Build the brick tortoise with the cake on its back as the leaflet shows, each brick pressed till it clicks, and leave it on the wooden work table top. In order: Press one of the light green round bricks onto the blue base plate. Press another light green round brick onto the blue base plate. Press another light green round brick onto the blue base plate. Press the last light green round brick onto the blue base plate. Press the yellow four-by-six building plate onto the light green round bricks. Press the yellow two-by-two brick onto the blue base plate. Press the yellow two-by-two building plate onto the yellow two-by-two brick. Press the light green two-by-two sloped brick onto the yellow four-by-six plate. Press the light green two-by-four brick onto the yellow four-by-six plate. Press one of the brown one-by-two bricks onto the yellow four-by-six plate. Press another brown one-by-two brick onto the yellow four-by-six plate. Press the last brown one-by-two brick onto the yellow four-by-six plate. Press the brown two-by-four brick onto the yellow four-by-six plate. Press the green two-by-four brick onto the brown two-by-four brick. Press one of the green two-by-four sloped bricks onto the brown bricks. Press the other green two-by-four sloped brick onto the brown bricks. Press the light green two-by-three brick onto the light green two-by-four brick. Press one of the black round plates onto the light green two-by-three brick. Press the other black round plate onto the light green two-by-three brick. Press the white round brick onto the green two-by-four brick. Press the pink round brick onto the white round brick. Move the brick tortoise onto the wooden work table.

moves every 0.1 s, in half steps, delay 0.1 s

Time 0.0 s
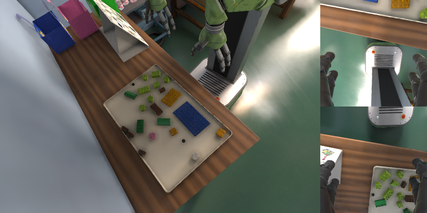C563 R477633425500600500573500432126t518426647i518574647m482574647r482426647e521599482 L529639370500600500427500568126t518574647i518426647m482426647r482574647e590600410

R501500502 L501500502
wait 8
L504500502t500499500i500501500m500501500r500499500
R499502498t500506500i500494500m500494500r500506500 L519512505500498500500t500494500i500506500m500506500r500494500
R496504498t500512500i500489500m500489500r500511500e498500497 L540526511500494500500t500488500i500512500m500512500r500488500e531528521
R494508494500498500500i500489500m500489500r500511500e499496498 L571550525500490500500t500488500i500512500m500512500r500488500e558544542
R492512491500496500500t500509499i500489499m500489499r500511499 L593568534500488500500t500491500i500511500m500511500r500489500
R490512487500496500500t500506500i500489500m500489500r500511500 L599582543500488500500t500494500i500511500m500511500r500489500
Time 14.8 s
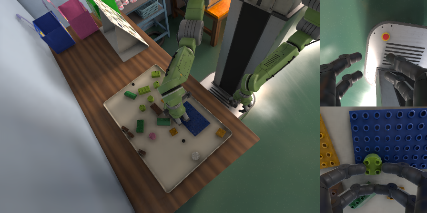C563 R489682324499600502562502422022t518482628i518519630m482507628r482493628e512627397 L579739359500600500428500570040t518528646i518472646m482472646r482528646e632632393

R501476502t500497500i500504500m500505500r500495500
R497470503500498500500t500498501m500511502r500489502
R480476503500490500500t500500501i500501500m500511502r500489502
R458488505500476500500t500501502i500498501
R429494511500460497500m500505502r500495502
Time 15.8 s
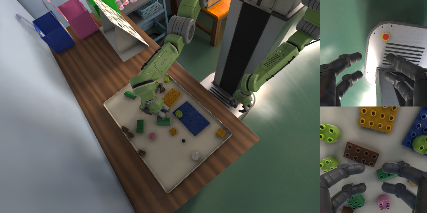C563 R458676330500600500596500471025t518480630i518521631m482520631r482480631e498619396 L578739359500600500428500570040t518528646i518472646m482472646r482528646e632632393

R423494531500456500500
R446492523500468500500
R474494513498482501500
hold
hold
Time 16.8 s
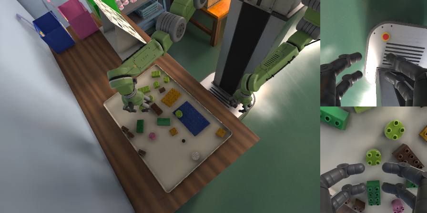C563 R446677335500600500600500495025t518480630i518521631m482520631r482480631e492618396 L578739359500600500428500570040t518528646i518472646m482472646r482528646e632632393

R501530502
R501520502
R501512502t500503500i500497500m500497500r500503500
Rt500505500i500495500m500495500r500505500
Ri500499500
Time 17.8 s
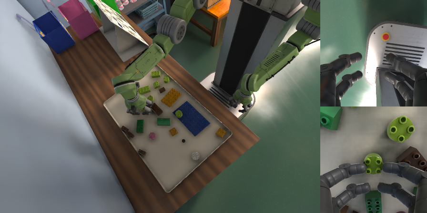C563 R446684335500600500600500495022t518482630i518520631m482512631r482488631e492619396 L579739359500600500428500570040t518528646i518472646m482472646r482528646e632632393

Rt500505498i500491496m500495496r500505496
Rt500506498i500490496m500494497r500506497
Rt500506498i500490496m500495498r500505498
R501492502t500507498i500488495m500496499r500504499e500490500 Le500502500
R501484502t500507497i500487494
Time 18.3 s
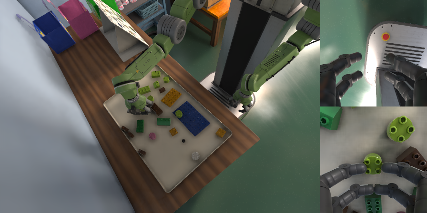C563 R446683335500600500600500495021t518482630i518519631m482507627r482493627e492619397 L579739359500600500428500570040t518528646i518472646m482472646r482528646e632632393

R501468502t500507497i500489495m500498499r500502499
R500458503t500505498i500493497m500501501r500499501
R500454503t500504498i500494498m500502501r500498501
R506460501500502500500
R520474497500508500500
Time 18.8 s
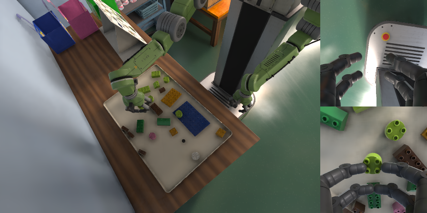C563 R446674335499600500600501494020t518482631i518519631m482508628r482492628e492615397 L579739359500600500428500570040t518528646i518472646m482472646r482528646e632632393

R542490492502518499500t500504497
R571498489502530499500
R596500485500538500500t500505497i500493497
R606500489500544500500i500492496m500499499r500501499
R610500494499546498500t500506497i500491496m500498499r500503499
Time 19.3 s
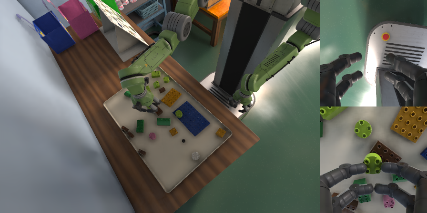C563 R463673332499600500596501471020t518483631i518519632m482508628r482492628e502620399 L578739359500600500428500570040t518528646i518472646m482472646r482528646e632632393

R610500499499546498500i500490495m500497498r500503498
R608500503500546497500t500507496i500489494m500496498r500504498
R607500509500548497500t500508496i500488494m500496498r500504498
R604502514500546497500
R584512515502538499500
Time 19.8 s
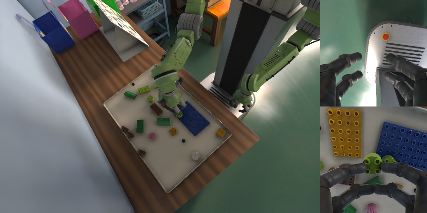C563 R491673333499600499575500434021t518483631i518519631m482506627r482494627e515627406 L579739359500600500428500570040t518528646i518472646m482472646r482528646e632632393

R557524513502528499500
R528530509
R508528504499504498500
R500516500t500506497i500491496m500499500r500501500
Rt500504497i500494497m500502501r500498501
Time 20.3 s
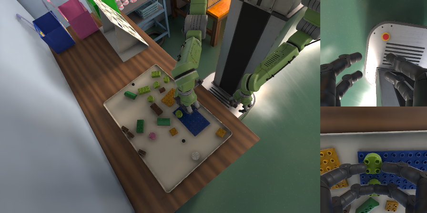C563 R502679335500600500562500422020t518483631i518519631m482507627r482494627e518631409 L579739359500600500428500570040t518528646i518472646m482472646r482528646e632632393

hold
hold
R501502502504502502500t500504498
R502504499508502504500
R500506497
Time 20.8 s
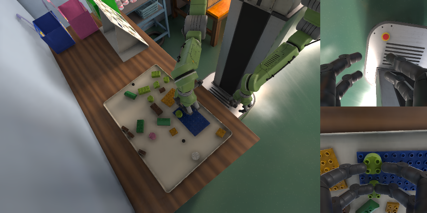C563 R502679335499600502562502421021t518483630i518519632m482508628r482492628e518630407 L579739359500600500428500570040t518528646i518472646m482472646r482528646e632632393

R499508498
R500506503
R501502504
hold
R498502501
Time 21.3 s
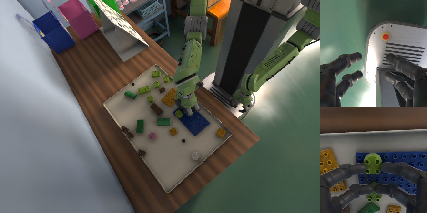C563 R502681334498600503562504421021t518483630i518519631m482508628r482492628e518631407 L579739359500600500428500570040t518528646i518472646m482472646r482528646e632632393

hold
R499502498
R500506500
R500512503i500493497
R501518504t500505498i500492497m500498500r500501500
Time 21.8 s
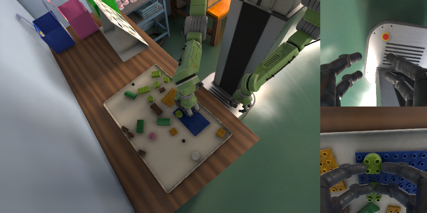C563 R501681334498600503562503421021t518482630i518519631m482508628r482492628e518631407 L579739359500600500428500570040t518528646i518472646m482472646r482528646e632632393

R502524506t500506498i500491496m500497499r500502499
R502524506i500489496m500497498r500503498
R501526507t500507498i500488496m500497498r500504498
Rt500508498i500487495m500496497r500504497
Rr500504498
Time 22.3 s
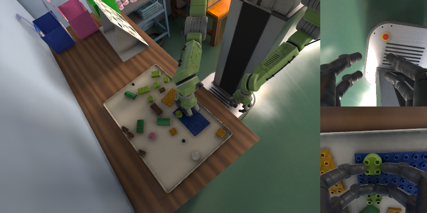C563 R501683334499600503562503421022t518482628i518519629m482507627r482494627e518631407 L579739359500600500429500570040t518528646i518472646m482472646r482528646e632632393

hold
Rm500497498
R502522506t500506499i500490497m500497499r500502499
R501510504t500502500i500496500m500499500r500501500
R501498504t500499500i500500501m500501500r500499500
R500492503t500498500i500501500
R501486502t500497500i500502500m500502500r500498500
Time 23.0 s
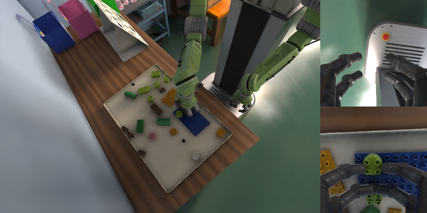C563 R502682334499600504562504421022t518481628i518519630m482507627r482493628e518631407 L579739359500600500428500570040t518528646i518472646m482472646r482528646e632632393

R501476502t500497500i500504500m500503500r500497500
R498470504m500509501r500491501
R485478517500488500500t500500501i500501500m500511502r500489502
R469488535500472500500t500501502i500499501
R449494564500452497500i500498501m500506502r500494502
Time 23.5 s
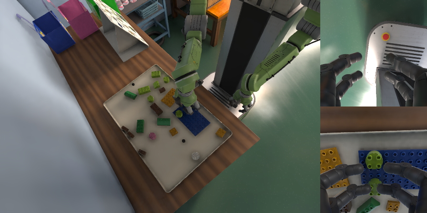C563 R500677337498600503566503425028t518479629i518523630m482516629r482484629e518630409 L579739359500600500428500570040t518528646i518472646m482472646r482528646e632632393

R435494585500436497500e495490568 Le500502500
R434496599500426497500
R440496604499422498500i500499500
R448494608499422498500
R457494603499424498500
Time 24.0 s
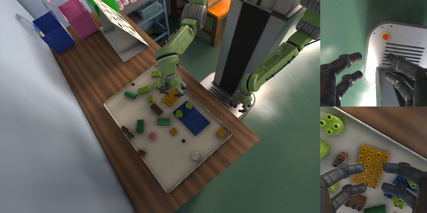C563 R484676360500600500597500477025t518480630i518521631m482520630r482480630e519627429 L578739359500600500428500570040t518528646i518472646m482472646r482528646e632632393

R470496583500436500500
R482496558501454502500
R492498532503476500500
hold
hold
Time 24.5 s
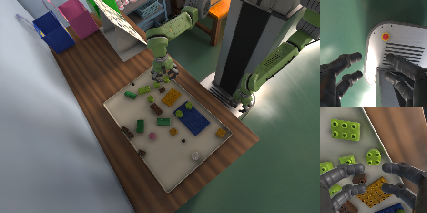C563 R478674376500600500598500519025t518480630i518520631m482520630r482480630e523625437 L579739359500600500428500570040t518528646i518472646m482472646r482528646e632632393

hold
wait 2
R500500500
hold
hold
R500520497
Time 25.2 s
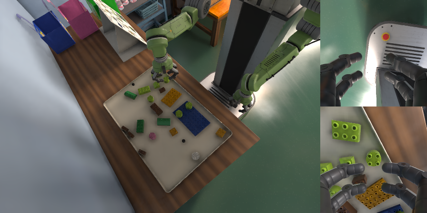C563 R478675376500600500598500519025t518480630i518520631m482520630r482480630e522625437 L579739359500600500428500570040t518528646i518472646m482472646r482528646e632632393

R502538496
R503542497
R502532499498502501500
R500522500
R498512501t500503500i500497500m500498500r500502500
